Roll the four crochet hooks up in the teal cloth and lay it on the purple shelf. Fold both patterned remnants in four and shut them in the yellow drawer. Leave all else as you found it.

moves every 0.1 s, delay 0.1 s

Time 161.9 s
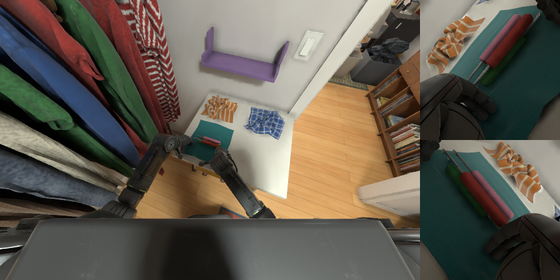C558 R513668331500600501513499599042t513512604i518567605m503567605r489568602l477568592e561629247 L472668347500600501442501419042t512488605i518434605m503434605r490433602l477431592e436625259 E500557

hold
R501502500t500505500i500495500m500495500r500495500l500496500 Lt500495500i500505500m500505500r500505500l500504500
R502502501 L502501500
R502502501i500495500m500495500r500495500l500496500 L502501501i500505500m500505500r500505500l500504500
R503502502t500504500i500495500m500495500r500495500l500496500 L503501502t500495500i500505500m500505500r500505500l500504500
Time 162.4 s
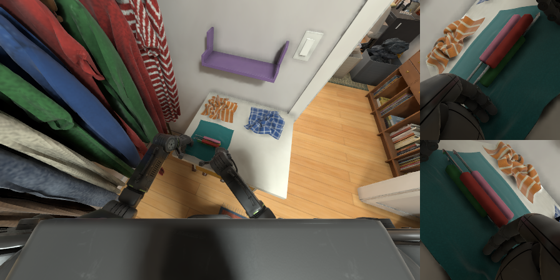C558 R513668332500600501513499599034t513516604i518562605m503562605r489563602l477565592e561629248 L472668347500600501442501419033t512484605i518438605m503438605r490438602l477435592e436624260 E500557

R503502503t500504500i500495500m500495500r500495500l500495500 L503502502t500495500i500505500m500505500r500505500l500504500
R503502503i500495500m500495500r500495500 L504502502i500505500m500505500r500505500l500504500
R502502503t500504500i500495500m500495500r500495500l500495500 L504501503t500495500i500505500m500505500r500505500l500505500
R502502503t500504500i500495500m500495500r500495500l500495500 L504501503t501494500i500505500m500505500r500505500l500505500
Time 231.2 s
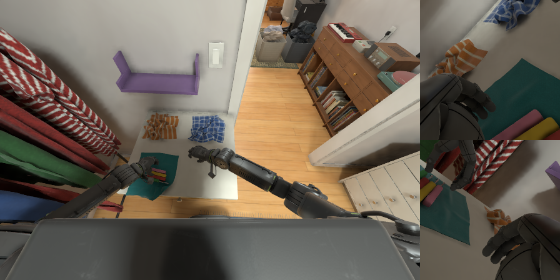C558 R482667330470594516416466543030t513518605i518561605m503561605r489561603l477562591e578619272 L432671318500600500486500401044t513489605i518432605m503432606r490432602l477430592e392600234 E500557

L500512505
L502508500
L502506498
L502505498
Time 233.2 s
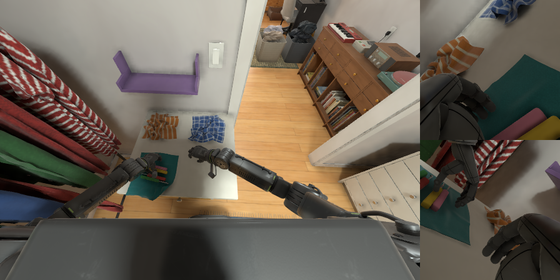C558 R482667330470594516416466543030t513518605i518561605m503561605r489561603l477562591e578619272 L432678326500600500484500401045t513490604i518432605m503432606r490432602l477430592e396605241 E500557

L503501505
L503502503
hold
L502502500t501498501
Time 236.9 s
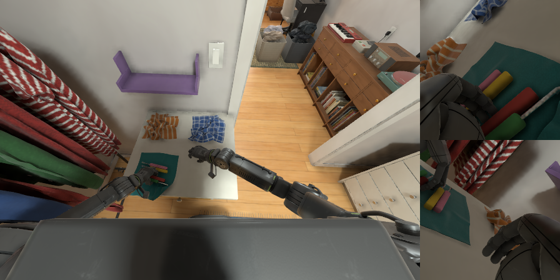C558 R482667330470594516416466543030t513518604i518561605m503561605r489561603l477562591e578619272 L429680308500600500474500403029t513482604i518440605m503439605r490440602l477437592e391598230 E500557

Lt500501500i500499500m500504500r500504500l500505500
Li500499500m500504500r500504500l500505500
Lt500497499i500502499m500499500r500499500l500505500
Lt500490498i500505499m500499500r500499500
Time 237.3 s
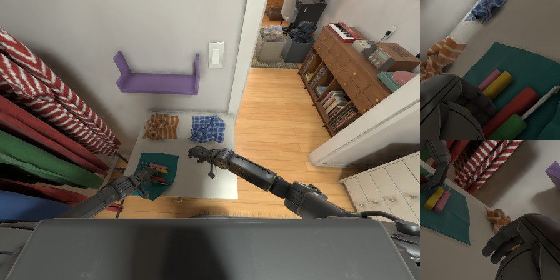C558 R482667330470594516416466543030t513518605i518561605m503561605r489561603l477562591e578619272 L430680308500600500474500403029t513483605i518441605m503443605r490444602l476443592e391598230 E500557

Lt501486497i499507498m500500499r500501500
Li499507499m500503499r500501500
Lr500502500
Li500508499
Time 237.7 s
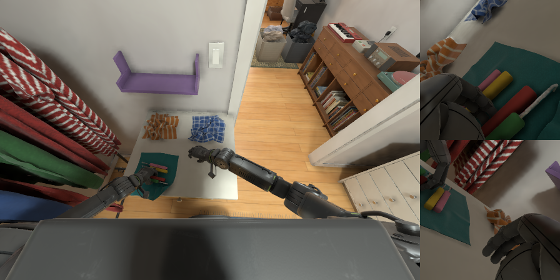C558 R482667330470594516416466543030t513518605i518561605m503561605r489561603l477562591e578619272 L429680308500600500474500403026t513480604i517442605m503442605r490442602l476445592e391598230 E500557

Lt500489498
Lr500502499
hold
hold
Lr500501500
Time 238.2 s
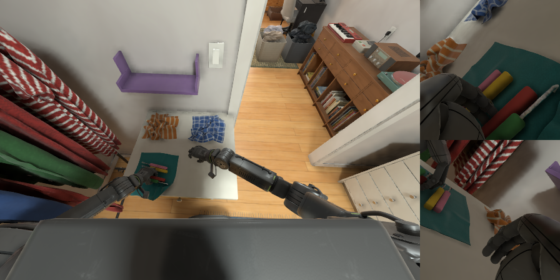C558 R482667330470594516416466543030t513518604i518561605m503561605r489561603l477562591e578619272 L430680308500600500474500403026t513480604i518442606m503442605r489443602l476445592e391598230 E500557

hold
hold
hold
hold
Lr500502499
hold
hold
Lr500501500
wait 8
Lm500502500
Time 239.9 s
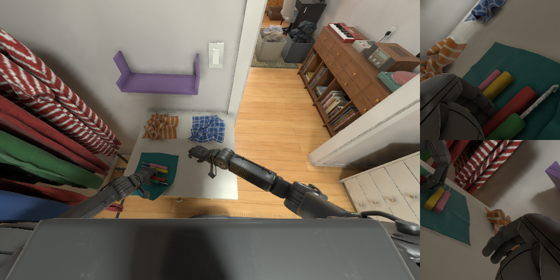C558 R482667330470594516416466543030t513518604i518561605m503561605r489561603l477562591e578619272 L430680308500600500474500403026t513480604i518442606m503442605r489443602l476445592e391598230 E500557

hold
hold
hold
hold
Li500508498
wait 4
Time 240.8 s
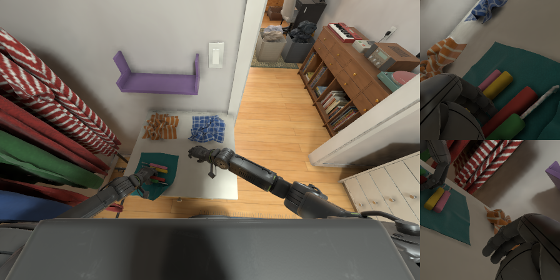C558 R482667330470594516416466543030t513518605i518561605m503561605r489561603l477562591e578619272 L429680308500600500474500403026t513480604i518442606m503442605r489442602l476445592e391598230 E500557

hold
hold
hold
Lm500502499
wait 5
Lt500489498
hold
hold
hold
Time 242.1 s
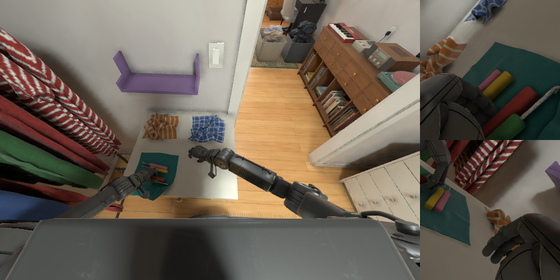C558 R482667330470594516416466543030t513518604i518561605m503561605r489561603l477562591e578619272 L430680308500600500474500403026t512481604i518442605m503442605r489442602l476445592e391598230 E500557

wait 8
Lt501489498
hold
hold
Lr501502500
hold
hold
Lr500502499
hold
hold
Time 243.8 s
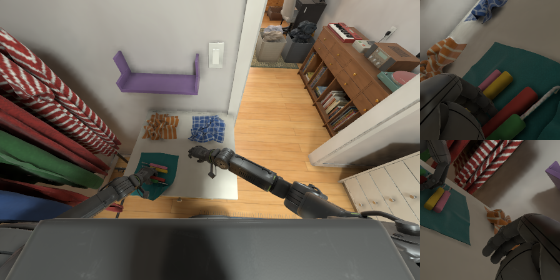C558 R482667330470594516416466543030t513518605i518561605m503561605r489561603l477562591e578619272 L429680308500600500474500403026t513481605i518443605m503442605r490443602l476445592e391598230 E500557

Li499507498
Lr500501500
Lt501488497
hold
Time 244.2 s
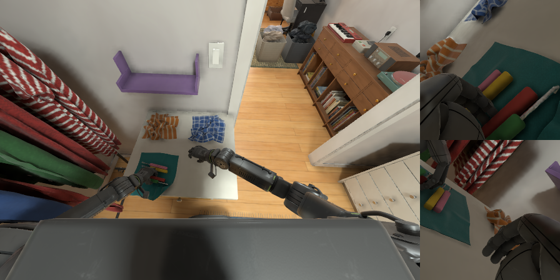C558 R482667330470594516416466543030t513518604i518561605m503561605r489561603l477562591e578619272 L430680308500600500474500403026t513481605i517442605m503442605r490443602l476445592e391598230 E500557

hold
Lt501489498i500508498r500502499
hold
hold
Lr500501500
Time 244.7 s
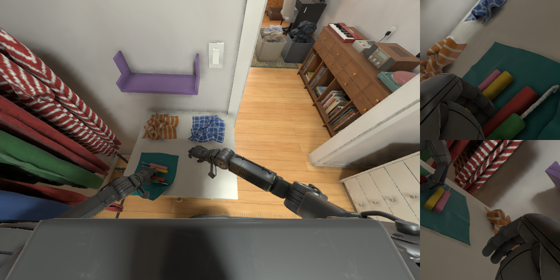C558 R482667330470594516416466543030t513518604i518561605m503561605r489561603l477562591e578619272 L429680308500600500474500403026t513481605i518442605m503442605r490443602l476445592e391598230 E500557

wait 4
Lm500501500
hold
hold
L502501499500499500500
L502500499500497500500
L503500499500494500500
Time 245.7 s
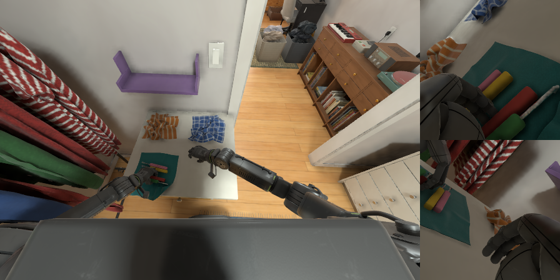C558 R482667330470594516416466543030t513518604i518561605m503561605r489561603l477562591e578619272 L430680308500600500474500403026t513481605i518442605m503442605r489443602l476445592e391598230 E500557

L504500500500492500500
L503500500500491500500
L503500500500492500500
L502500500500493500500
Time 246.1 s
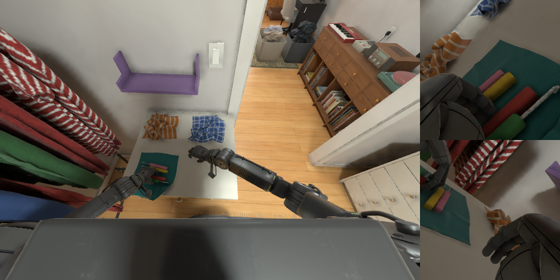C558 R482667330470594516416466543030t513518605i518561605m503561605r489561603l477562591e578619272 L430680308500600500482500402026t513481605i518442605m503442605r489443602l476445592e393601228 E500557

L503501499500494500500
L502500499
hold
hold
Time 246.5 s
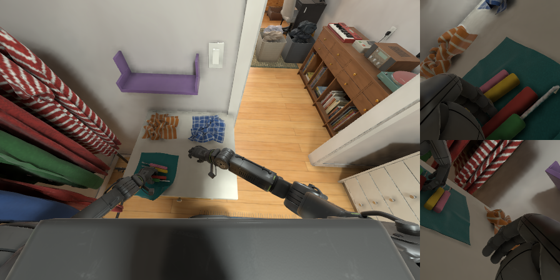C558 R482667330470594516416466543030t513518604i518561605m503561605r489561603l477562591e578619272 L430680308500600500490500401026t513481605i518442605m503442605r489443602l476445592e396603226 E500557

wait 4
Lt500493499i500505499r500501500
Lt500499500i500501500m500501500r500501500
Lt500501500i500499500m500499500r500499500l500499500
Lt500501500i500498500m500498500r500498500l500498500
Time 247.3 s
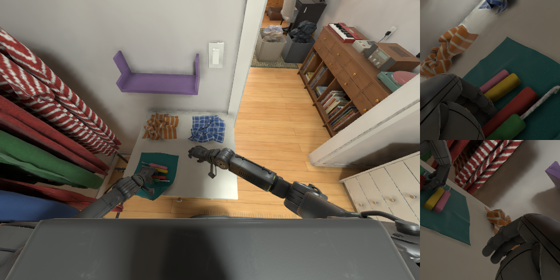C558 R482667330470594516416466543030t513518604i518561605m503561605r489561603l477562591e578619272 L430680308500600500490500400027t513481605i518442605m503442605r489443602l476445592e396603226 E500557

Lt500502500i500498500m500497500r500497500l500497500
Lt500502500i500497500m500497500r500497500l500497500
Lt500505500i500495500m500495500r500494500l500491500
Lt500504500l500490500
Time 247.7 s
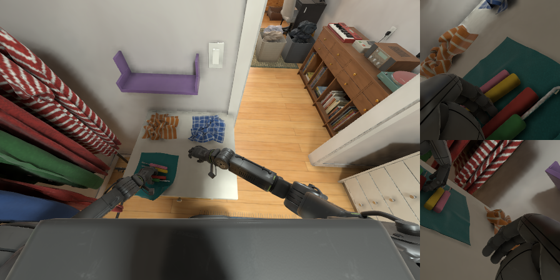C558 R482667330470594516416466543030t513518604i518561605m503561605r489561603l477562591e578619272 L430680308500600500490500400032t512484605i518439605m503439605r489440602l476443592e396603226 E500557

Lt500502500
hold
hold
hold
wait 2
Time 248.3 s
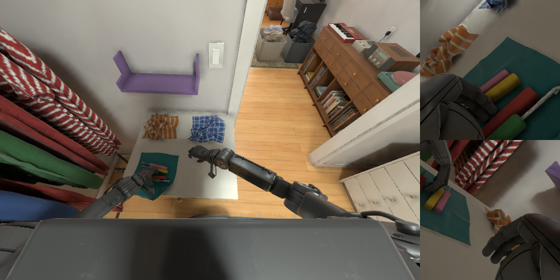C558 R482667330470594516416466543030t513518605i518561605m503561605r489561603l477562591e578619272 L430680308500600500490500400039t512487605i518435605m503435605r489435602l476433592e396603226 E500557

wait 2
L502498499t500501500i500499500m500499500r500499500l501499500
L502496499
L502492498i500499500r500499500
L502489499
L502488503500502500500
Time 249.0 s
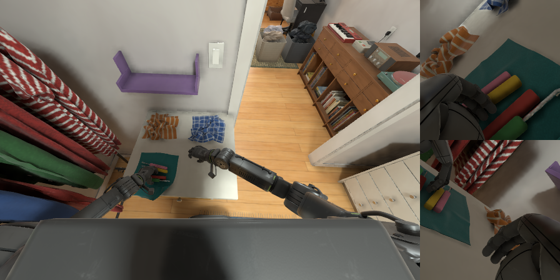C558 R482667330470594516416466543030t513518604i518561605m503561605r489561603l477562591e578619272 L430678308500600500490500400040t512487605i518434605m503434605r489434602l477432592e395602226 E500557

L503488509500503500500
L504492518500506501500
L505495525500509500500
L505499525500509500500
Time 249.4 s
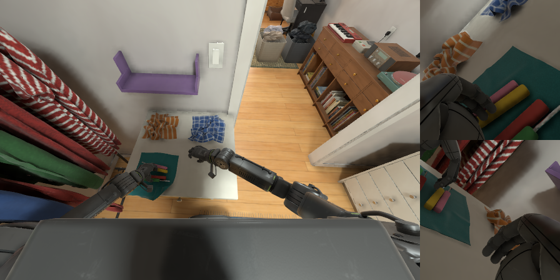C558 R482667330470594516416466543030t513518604i518561605m503561605r489561603l477562591e578619272 L431675312500600500487500401041t512488605i518434605m503434605r489434602l477432592e393600229 E500557

L504502521500508500500
L503504514500506500500
L503503509501505500500
L503502504
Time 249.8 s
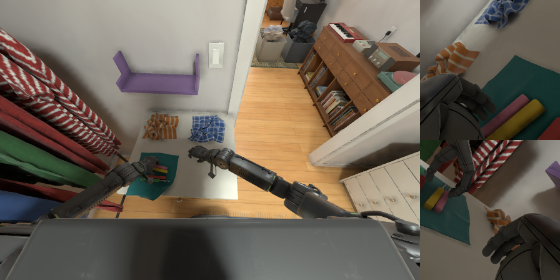C558 R482667330470594516416466543030t513518604i518561605m503561605r489561603l477562591e578619272 L432675320500600500476500403041t512488605i518434605m503434605r489434602l477432592e392601238 E500557

hold
hold
hold
L502502499
L502504499
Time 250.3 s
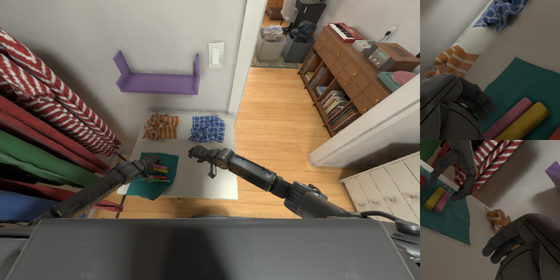C558 R482667330470594516416466543030t513518604i518561605m503561605r489561603l477562591e578619272 L432675321500600501475501403041t512488605i518434605m503434605r489434602l477432592e393601239 E500557

L502506500
L502507500
L502507499
L502507499
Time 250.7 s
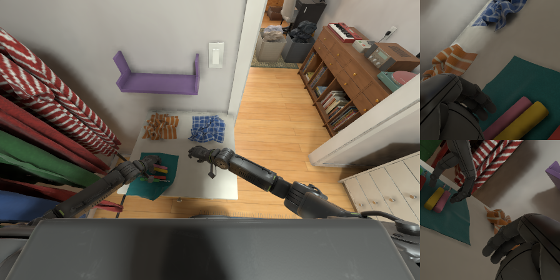C558 R482667330470594516416466543030t513518605i518561605m503561605r489561603l477562591e578619272 L432677322500600501475501403041t512488605i518434605m503434605r489434602l477432592e393602239 E500557

L502507499
L502507499
L502506498
L502504498
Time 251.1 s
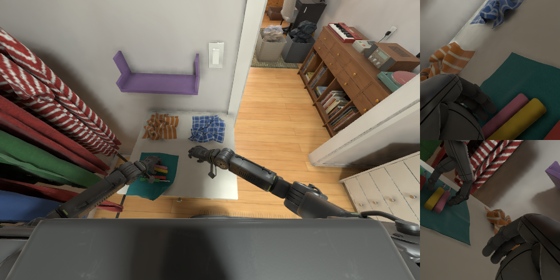C558 R482667330470594516416466543030t513518605i518561605m503561605r489561603l477562591e578619272 L432679322500600501475501403041t512488605i518434605m503434605r489434602l477432592e394603239 E500557

L501503498
hold
hold
L502500498
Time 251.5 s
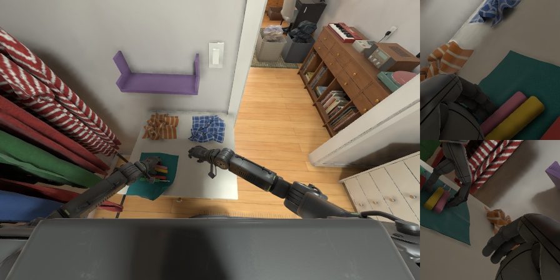C558 R482667330470594516416466543030t513518604i518561605m503561605r489561603l477562591e578619272 L432680322500600501475501403041t512488605i518434605m503434605r489434602l477432592e395604239 E500557

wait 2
Lt500494500i500505500m500505500r500505500l500504500
hold
Lt500494500i500505500m500505500r500505500
Lt500494500i500505500m500505500r500505500l500504500
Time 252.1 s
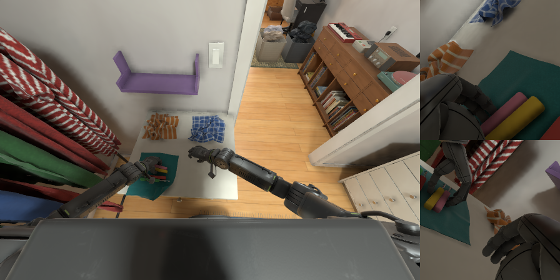C558 R482667330470594516416466543030t513518605i518561605m503561605r489561603l477562591e578619272 L432680322500600501475501403032t512483605i518438605m503438605r489438602l477435592e395604239 E500557

Lt500495500i500506500m500505500r500505500
Lt500498499i500501500m500501500r500506500l500505500
Lt501492498i500502499m501501499r500501500l500506500
Lt501487497i500504499m501501499r500501499
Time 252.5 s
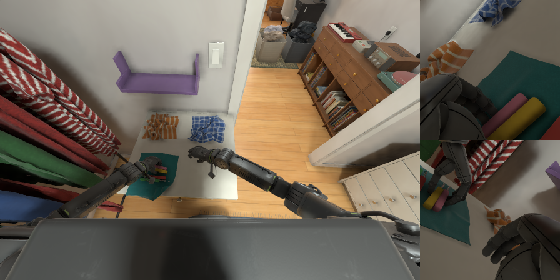C558 R482667330470594516416466543030t513518605i518561605m503561605r489561603l477562591e578619272 L432680322500600501475501403029t513483605i518441606m503441606r489443603l477440592e395603239 E500557

Lt500485497i500506499m500502499r500502499
Li500507498m500503499l500502500
Li499508498m500504499r501502500
hold
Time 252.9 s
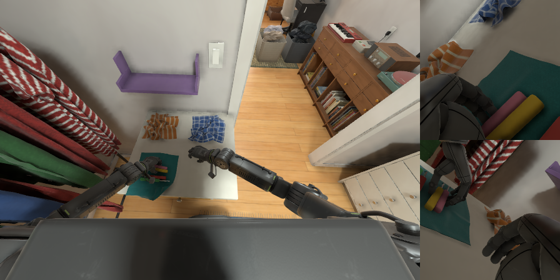C558 R482667330470594516416466543030t513518604i518561605m503561605r489561603l477562591e578619272 L432680322500600501475501403027t513480605i518440605m503440605r489442602l477444592e395604239 E500557

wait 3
Li500507499r500503499
hold
Lt499487497
Lr500502499
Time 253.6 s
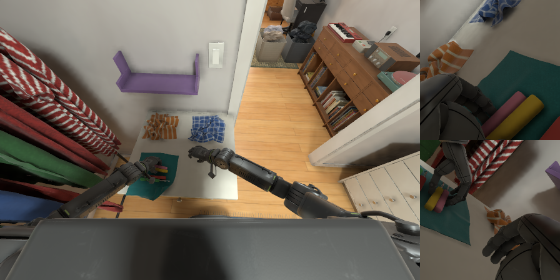C558 R482667330470594516416466543030t513518604i518561605m503561605r489561603l477562591e578619272 L432680322500600501475501403027t513481605i517440606m503441605r490442602l477445592e395604239 E500557

hold
hold
Lr500501500
hold
hold
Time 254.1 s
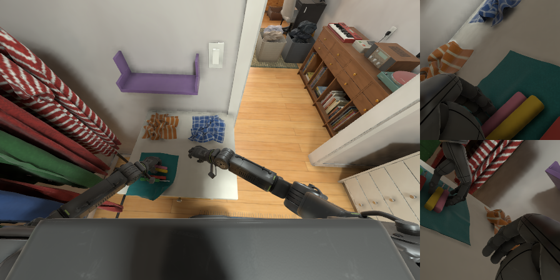C558 R482667330470594516416466543030t513518604i518561605m503561605r489561603l477562591e578619272 L432680322500600501475501403027t513481605i517440606m503441605r489441602l477445592e395604239 E500557

Lr500502499
hold
hold
hold
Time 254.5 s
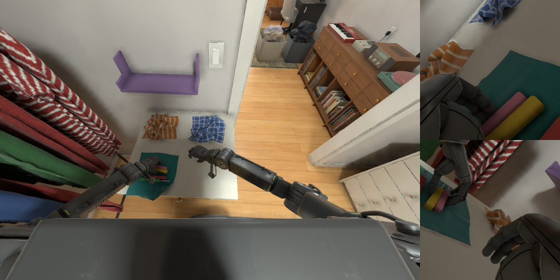C558 R482667330470594516416466543030t513518605i518561605m503561605r489561603l477562591e578619272 L432680322500600501475501403027t512480605i517440606m503441605r489441602l477445592e395604239 E500557

Lr500501500
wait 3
Lr501502500
hold
hold
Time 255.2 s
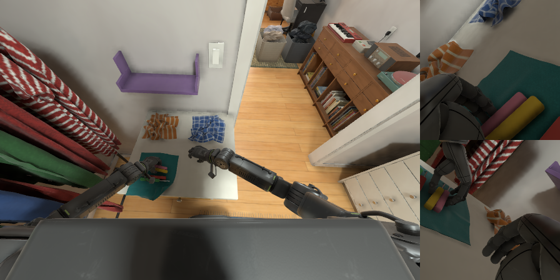C558 R482667330470594516416466543030t513518604i518561605m503561605r489561603l477562591e578619272 L432680322500600501475501403027t512480605i517440606m503440605r490441602l477445592e395604239 E500557

Lr500503499
hold
Li500507498
Lr500502500
hold
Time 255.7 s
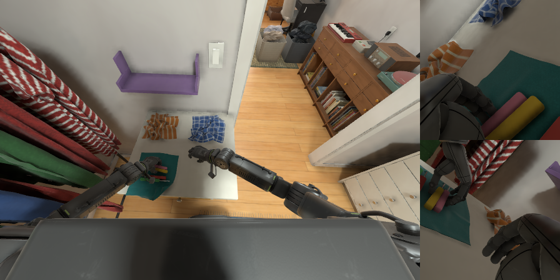C558 R482667330470594516416466543030t513518604i518561605m503561605r489561603l477562591e578619272 L432680322500600501475501403027t512481605i517440605m503441605r490441602l477445592e395604239 E500557

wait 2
Li500507499r500503499
Lt501487497
hold
Lr500502499
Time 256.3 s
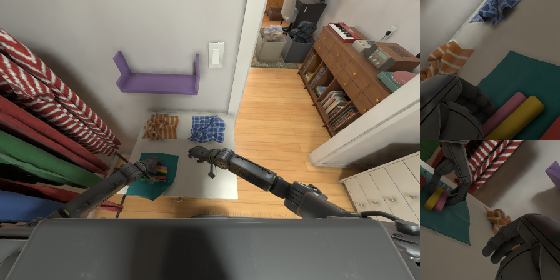C558 R482667330470594516416466543030t513518604i518561605m503561605r489561603l477562591e578619272 L432680322500600501475501403027t512481605i518440605m503441605r489441602l477445592e395604239 E500557

Lt500487497
hold
Lr500501500
hold
hold
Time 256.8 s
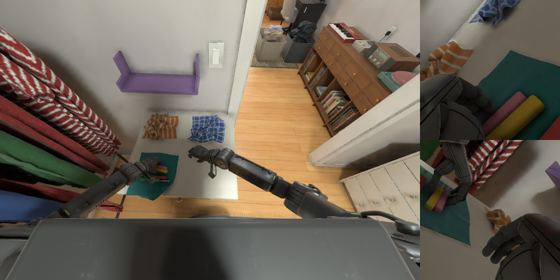C558 R482667330470594516416466543030t513518604i518561605m503561605r489561603l477562591e578619272 L432680322500600501475501403027t513481605i518440605m503441605r489441602l477445592e395604239 E500557

hold
hold
hold
Lr500502499
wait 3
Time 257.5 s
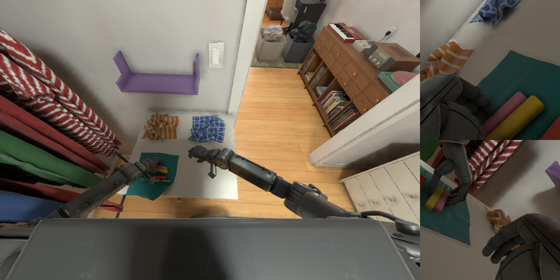C558 R482667330470594516416466543030t513518604i518561605m503561605r489561603l477562591e578619272 L432680322500600501475501403027t513481605i518440605m503441605r489441602l477445592e395604239 E500557

Lt499487497r501501500
hold
hold
L502499498t500488497
L502498498
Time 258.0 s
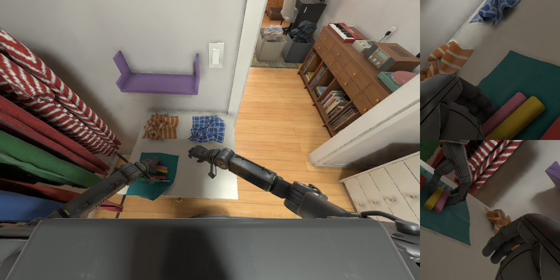C558 R482667330470594516416466543030t513518604i518561605m503561605r489561603l477562591e578619272 L432680322500600501475501403027t512480605i518440605m503440605r490440602l477445592e395604239 E500557

L502497498r500502500
L502496498t501487497
L502494498
L502493497
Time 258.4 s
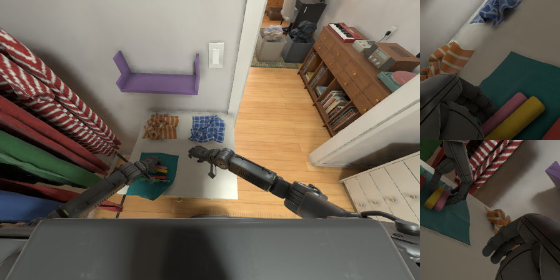C558 R482667330470594516416466543030t513518605i518561605m503561605r489561603l477562591e578619272 L432679322500600501475501403027t512481605i518440605m503440605r490441602l477445592e394603239 E500557

L502492496r500502499
L502493494
L501494490500499500500
L501496487499497500500r500501500
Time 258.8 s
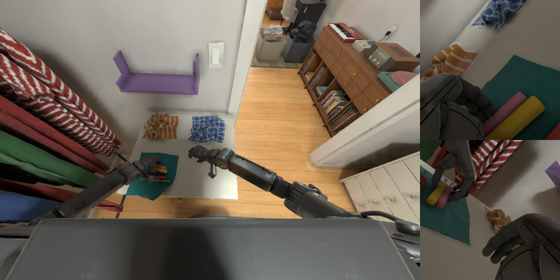C558 R482667330470594516416466543030t513518604i518561605m503561605r489561603l477562591e578619272 L432677321500600501475501403027t512481605i518440605m503440605r490441602l477445592e393602239 E500557

L500498484500495500500
L501500483500494500500
L501501482500494500500
L500501481500494500500
